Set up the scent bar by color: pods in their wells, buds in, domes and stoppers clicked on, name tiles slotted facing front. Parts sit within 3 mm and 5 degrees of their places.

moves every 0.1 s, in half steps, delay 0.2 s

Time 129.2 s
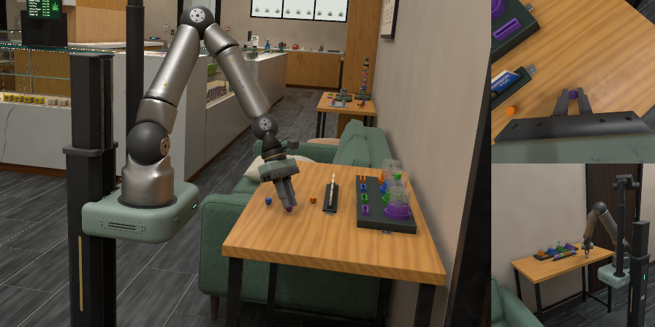C515 R536619590534587464427500431017e463500640

R590458489e540510491
R596462488e551512489
R596462488e553516490
R596462488
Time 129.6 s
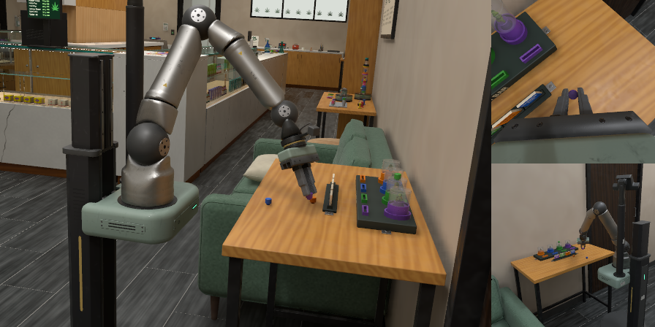C515 R554608588534587463427500432017e470502637

R596464488
R596464488
R596462488501502498500
R596462488
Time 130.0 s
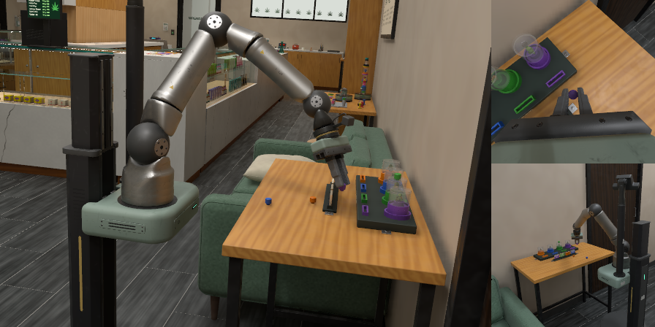C515 R573600586534587463427499432017e479505636

R596464488
R593470488
R590476489
R569496491e555550494
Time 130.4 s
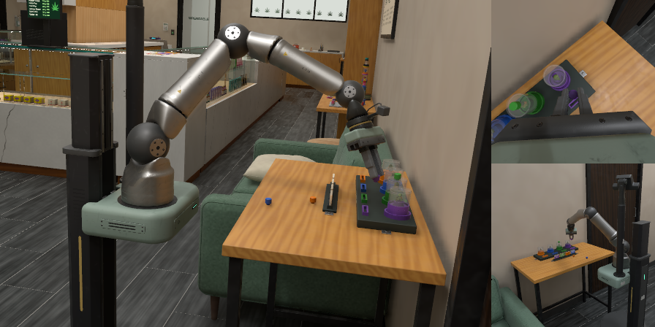C515 R594592583533587463426500433017e493513632

R532522495e532538510
R506528502e510518510
R499516502e502506504
R500504500e502500501
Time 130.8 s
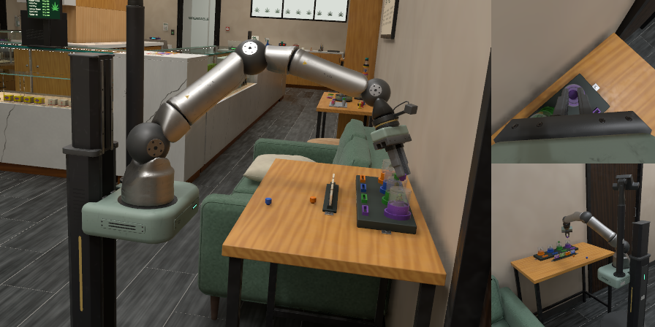C515 R608593581533587463426500433017e505524631

Re502500501
hold
hold
R500500500
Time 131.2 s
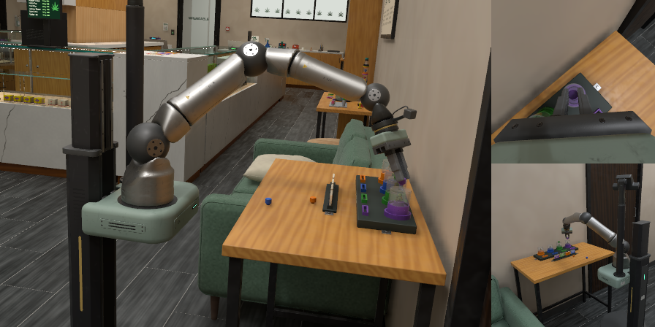C515 R608594581534587463426500433017e505524631

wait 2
R499508502
R499516502499500502500
R501518503
R500518500
R500520500
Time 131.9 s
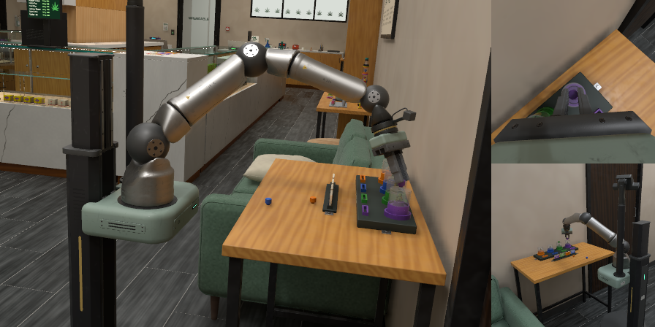C515 R608596581533587463426500433017e505524632

R501522498
R501530498
R501538498
R501538498
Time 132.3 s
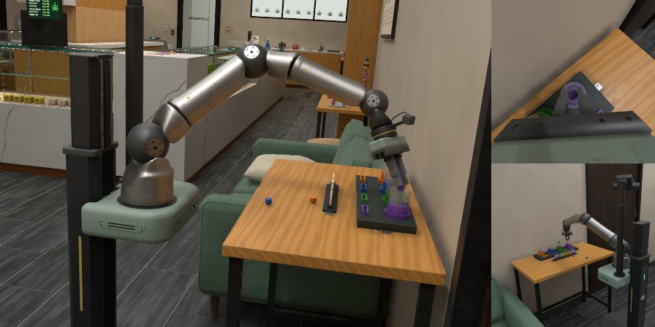C515 R608598581534586462426500432017e506525632

R501534498
R500520500
R500506500
R500502500
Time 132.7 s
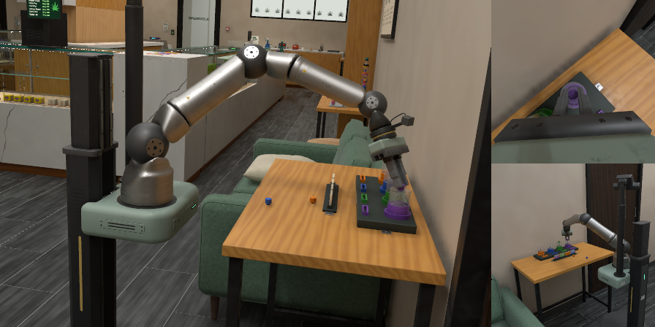C515 R608598581535586462426500432017e506526633

hold
hold
R500502500500500500518
hold
